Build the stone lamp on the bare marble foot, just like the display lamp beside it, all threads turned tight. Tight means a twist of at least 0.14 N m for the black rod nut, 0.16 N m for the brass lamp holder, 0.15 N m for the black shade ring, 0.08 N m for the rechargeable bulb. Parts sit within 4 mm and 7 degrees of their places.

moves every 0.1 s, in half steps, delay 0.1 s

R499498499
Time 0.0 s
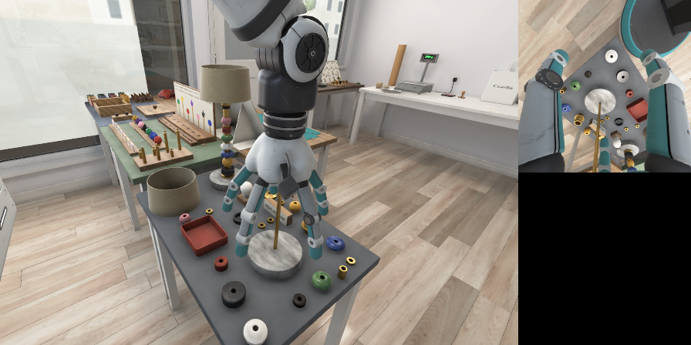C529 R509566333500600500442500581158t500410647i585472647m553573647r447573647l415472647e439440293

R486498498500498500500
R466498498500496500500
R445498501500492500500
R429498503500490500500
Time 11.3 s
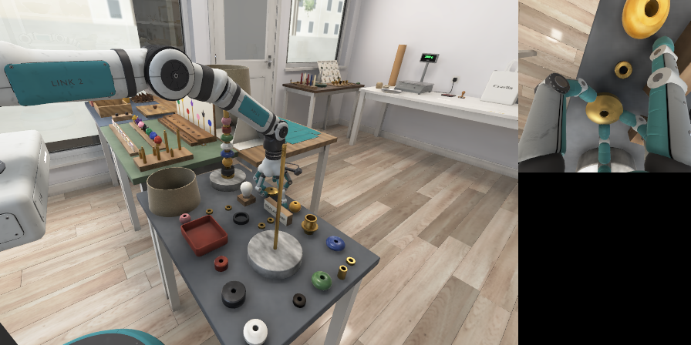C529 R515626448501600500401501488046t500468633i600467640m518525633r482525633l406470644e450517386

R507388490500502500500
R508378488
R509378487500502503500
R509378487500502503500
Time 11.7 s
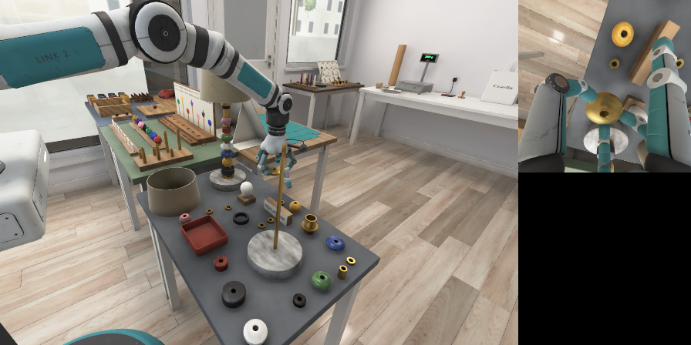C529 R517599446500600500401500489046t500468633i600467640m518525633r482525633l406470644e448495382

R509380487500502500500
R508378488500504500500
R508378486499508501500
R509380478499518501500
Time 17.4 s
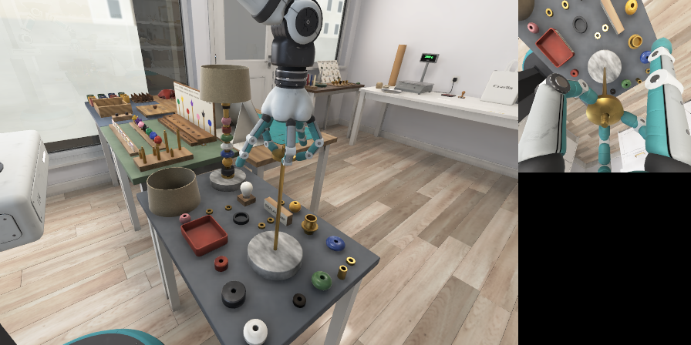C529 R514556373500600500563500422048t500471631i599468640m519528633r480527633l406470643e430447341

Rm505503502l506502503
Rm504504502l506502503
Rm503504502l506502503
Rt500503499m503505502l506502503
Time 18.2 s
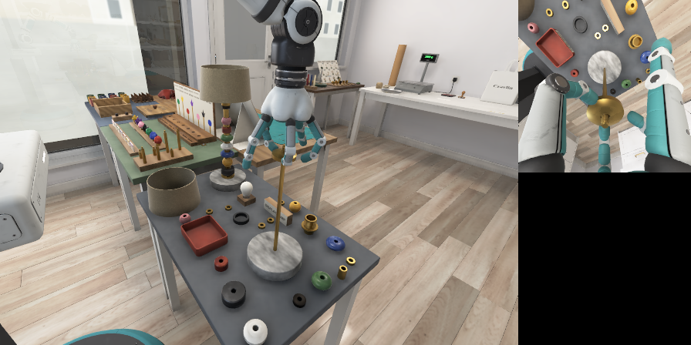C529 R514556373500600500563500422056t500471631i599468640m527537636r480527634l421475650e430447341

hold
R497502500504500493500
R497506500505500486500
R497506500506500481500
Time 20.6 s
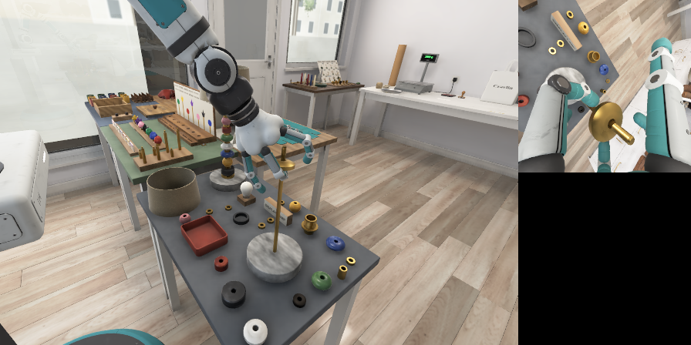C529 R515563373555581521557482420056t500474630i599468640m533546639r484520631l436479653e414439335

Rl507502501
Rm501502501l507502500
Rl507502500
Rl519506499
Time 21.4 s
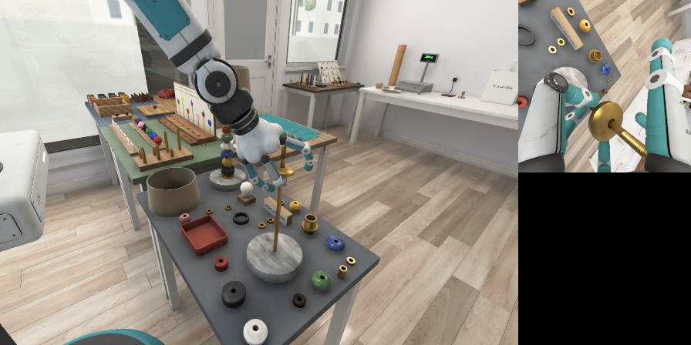C529 R515569373555581521557482420058t500474630i599468640m535549640r485520631l463488652e418440336

R497574497l506502497
R500574497l506502497
R500574497m500500501l505501497
R499574499l503501498
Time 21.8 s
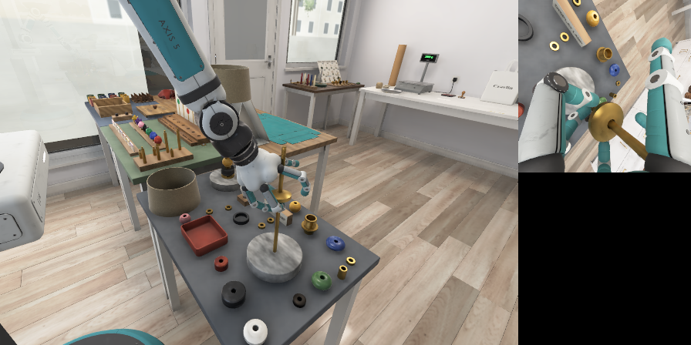C529 R515585373555581521557482420058t500474630i599468640m535549640r485520631l471491648e430446341

R499572499
R499572499m500499501
R499574499
R499574499
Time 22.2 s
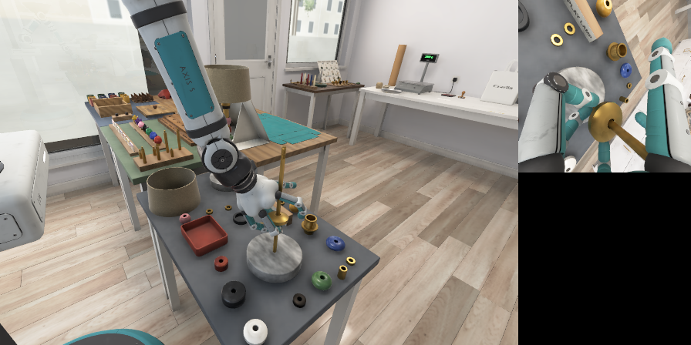C529 R515602373555581521557482420058t500474630i599468640m535549641r485520631l473491647e442456345

R499560499
R499544499m500500501
R499530499
R497524497
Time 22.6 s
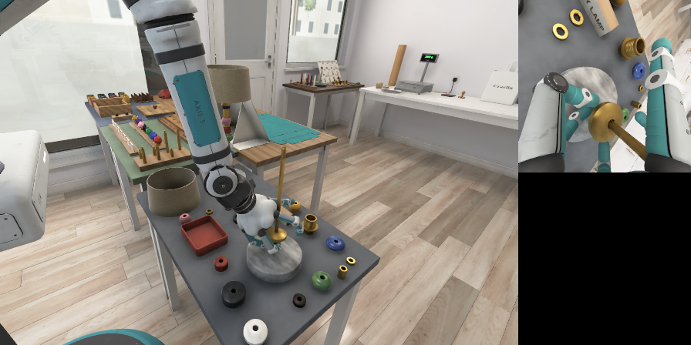C529 R515614373555581521557482420058t500474630i599468640m535549642r485520631l473491647e450466348

R500514497
hold
hold
hold
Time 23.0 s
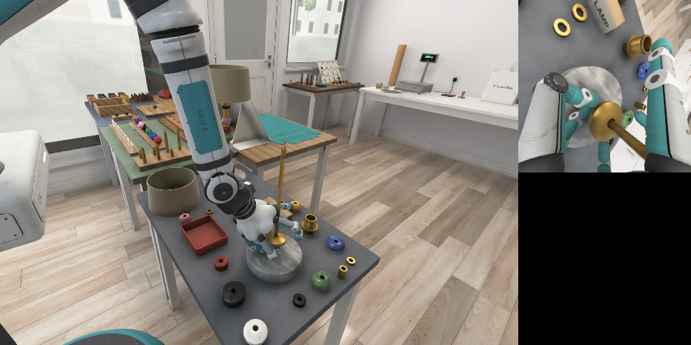C529 R515617373555581521557482420058t500474630i599468640m535549643r485519631l473491647e453469349

hold
Rt500497505r495506497
Rt500493510m500500501
Rt500492510m500499503r492514507
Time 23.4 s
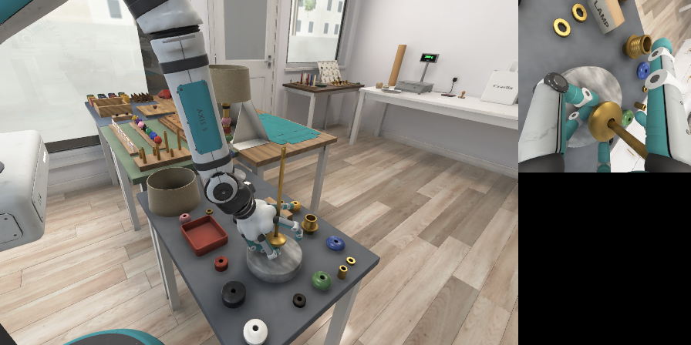C529 R515617373555581521557482420061t500472633i599468640m535549643r482522629l473491647e453469349

Rt500491509r493514506
Rt500489507r495511505
Rt500492505r497505504
Rr499500504
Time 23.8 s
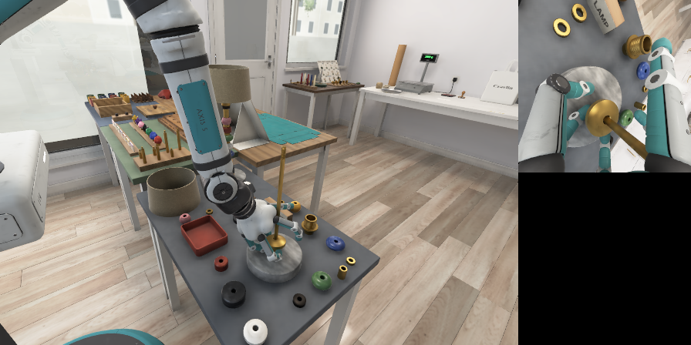C529 R515617373555581521557482420080t500460645i599468640m535548645r475536635l473491647e453469349

Rr499500504
Rr500499503
Rl501500499
hold
hold
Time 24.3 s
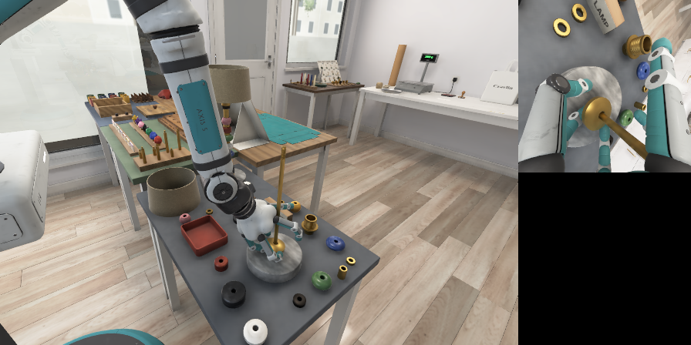C529 R515617373555581521557482420082t500457647i599468640m535548646r474536641l473491647e453469349

R488498495
R480498492l501501499
R476494491l501501500
R474488490
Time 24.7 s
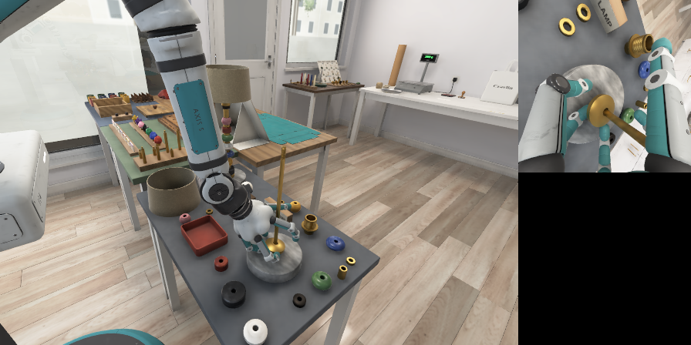C529 R512617372555581521557482420082t500457647i599468640m535548646r474536641l473491646e452468349

R471470487
R467450486l501500500
R463434484r500499502
R460430485m500500501r501498503
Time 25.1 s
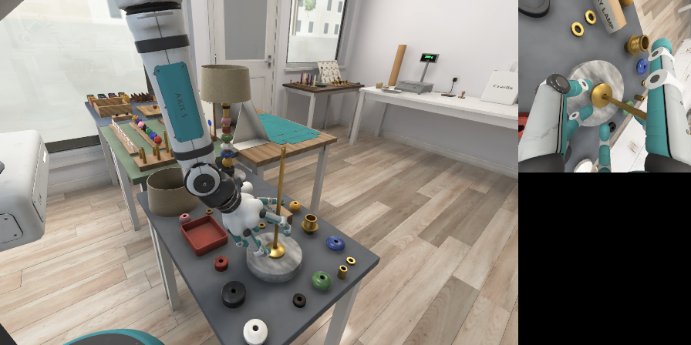C529 R505607369555581521557482420082t500457647i599468640m535548646r474536641l473492646e444458346

R468444487r502498503l499500500
R478464491r501499503
R488482495r500500503
Rr500500502
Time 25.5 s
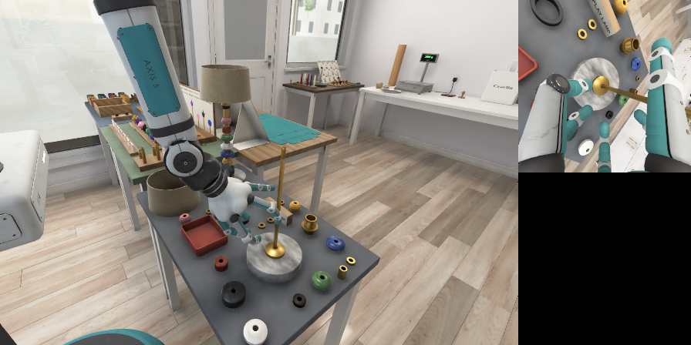C529 R500598367555581521557482420081t500457647i599468640m535548646r475535645l473491647e436451343

hold
hold
Ri498501501m491489501l489496500
Rm492490501
Ri481506510m492490501l489496500
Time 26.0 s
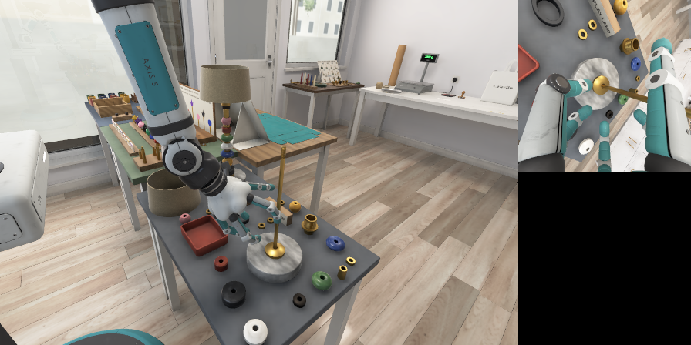C529 R500598367555581521557482420079t500457647i599468641m534546647r475535646l471491647e436451343

Ri481506509m492490500l488496500
Ri481506508m492489500l489496500
Ri480506506m492489499
Ri480506505
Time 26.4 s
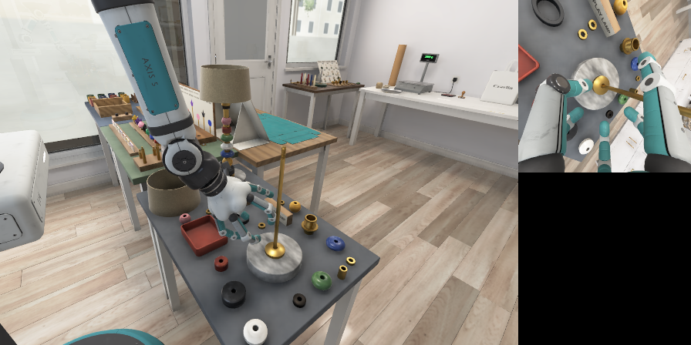C529 R500598367555581521557482420068t500457647i580474650m523532648r475535646l456486647e436451343

Ri480506503
Ri481506502l499500500
Ri485505500
Ri488504499
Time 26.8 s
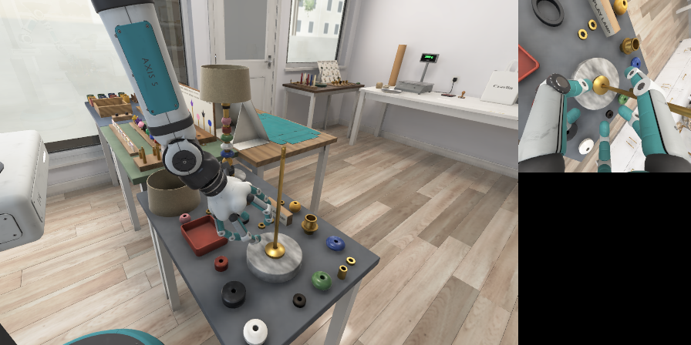C529 R500598367555581521557482420062t500457647i556481655m518526647r475535646l452484647e436451343

Ri491503499
R498498496499500501500i492503498
R488502486497502506500i493502498
R476506473496504513500i494502498
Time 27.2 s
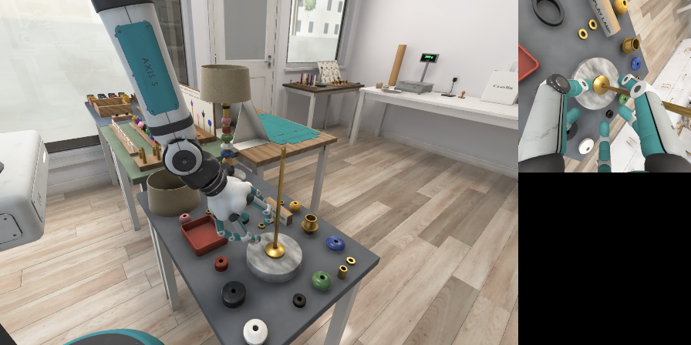C529 R499598367554582520557482420062t500457647i542486653m518525647r475535646l452484647e435450342

R466512457492508523500i494502497
R464518448490510529500i495502497
R470520445490510532500i495502497
R478520444490512534500i495502497
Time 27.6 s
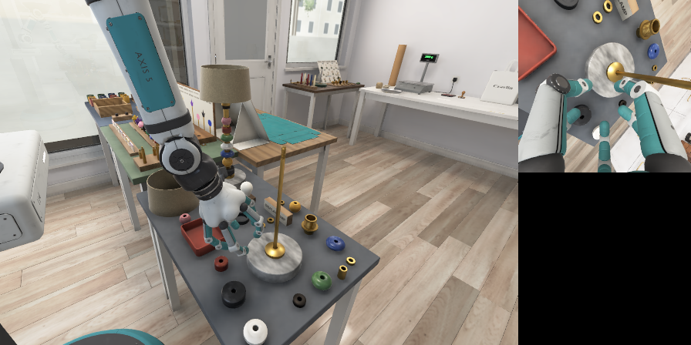C529 R493601359542590514556486418062t500457647i535489650m518525647r475535646l452484647e434449340

R488520445490514537500i495501497
R500520450491512536500i497501498
R511520456494512533500
R517518461494512530500
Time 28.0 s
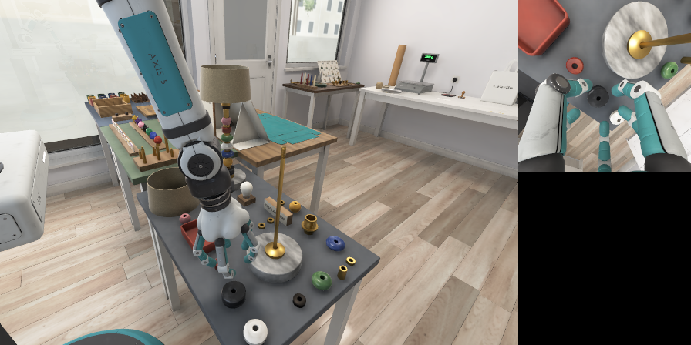C529 R489607347518598504551495414062t500457647i530490647m518525647r475535646l452484647e439451336

R516514471495508523500
R511508483495504514500
R505502491497502506500
hold
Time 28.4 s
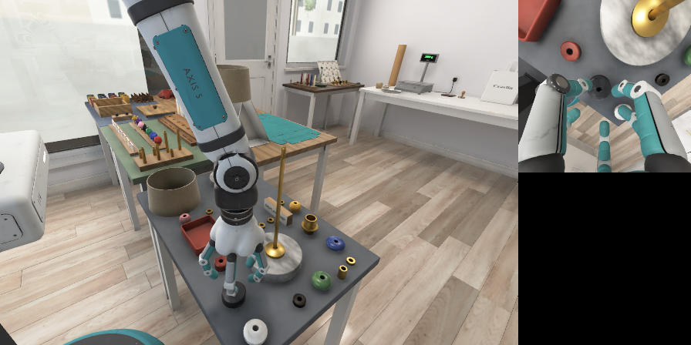C529 R492610341501600500546500411062t500457647i529490647m518525647r475535646l452484647e445457333

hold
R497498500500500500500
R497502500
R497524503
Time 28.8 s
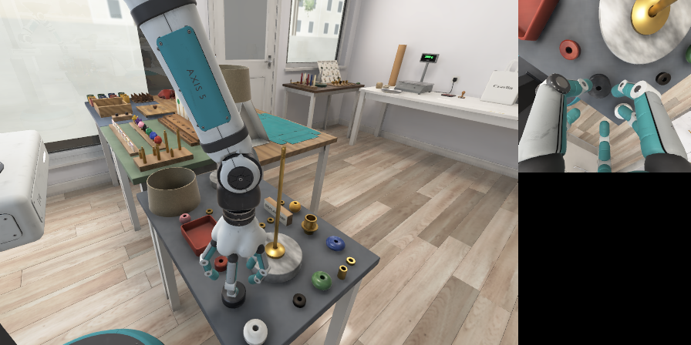C529 R492610341500600500545500411062t500457647i529490647m518525647r475535646l452484647e446457333

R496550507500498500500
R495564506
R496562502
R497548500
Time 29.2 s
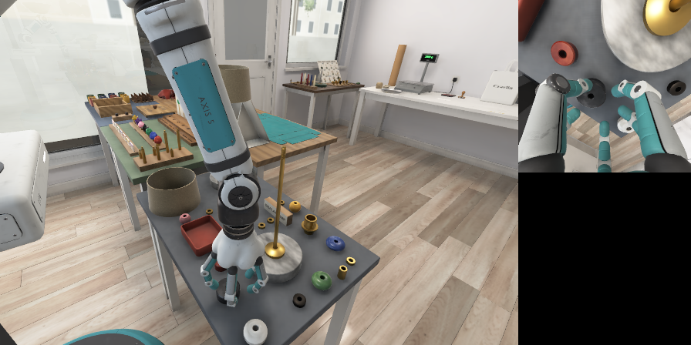C529 R492621342500600500546500411062t500457647i529491647m518525647r475535646l452484647e452463335

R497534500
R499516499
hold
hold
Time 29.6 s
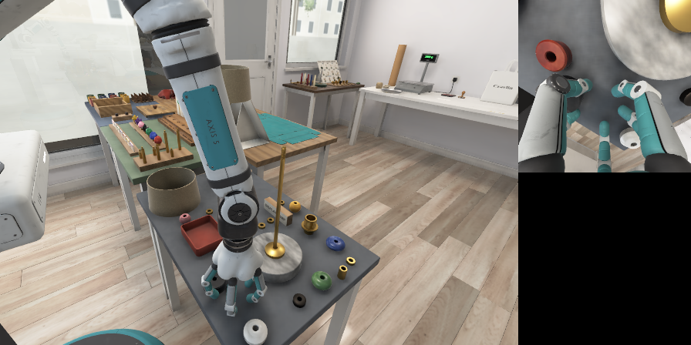C529 R491628342500600500546500411062t500457647i529491647m518525647r475535646l452484647e456469336

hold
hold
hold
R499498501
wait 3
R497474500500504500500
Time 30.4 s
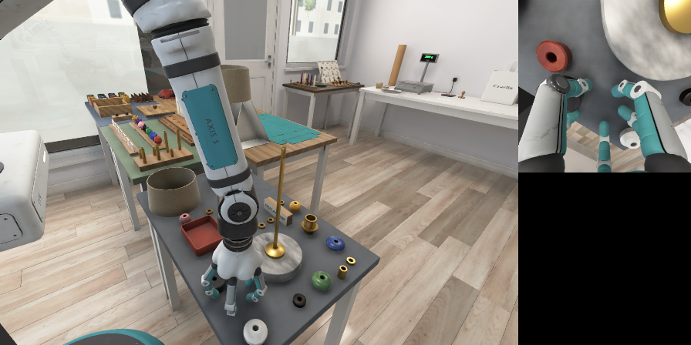C529 R491627342500600500546500411062t500457647i529491647m518525647r475535646l452484647e456469336

R493450502500514500500
R480446506500540500500
R468456511500566500500
R464464513500578500500
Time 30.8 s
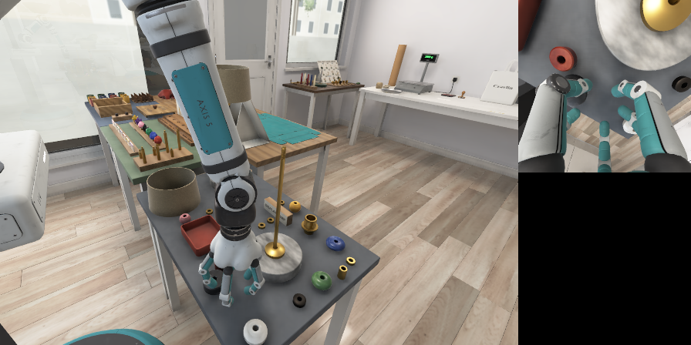C529 R490620343500600500533500405062t500457647i529491647m518525647r475535646l452484647e451463336

R462470511500582500500
R464474513500580500500
R467476513500572500500
R475480509500556500500
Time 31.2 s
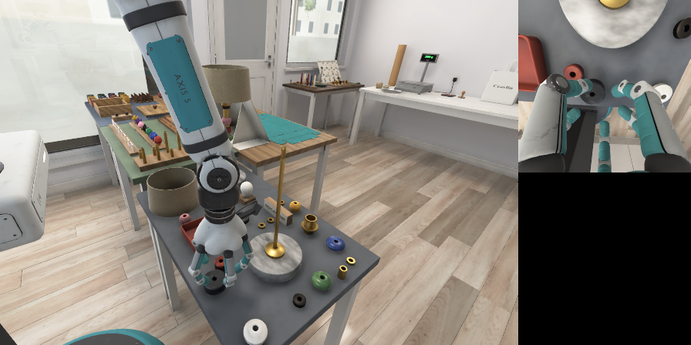C529 R482613346500600500474500404062t500457647i529491647m518525647r475535646l452484647e444456337

R483486503500538500500
R492494500501518501500
R496498499
R499498499500500500500
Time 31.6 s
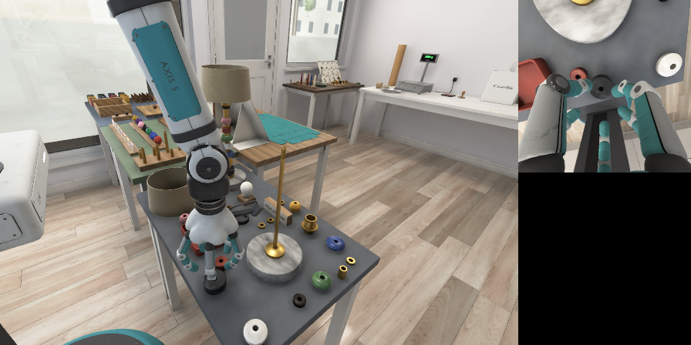C529 R478610347500600500446500416062t500457647i529491647m518525647r475535646l452484647e440453338

hold
hold
R504526498500496500500
R507552498500494500500
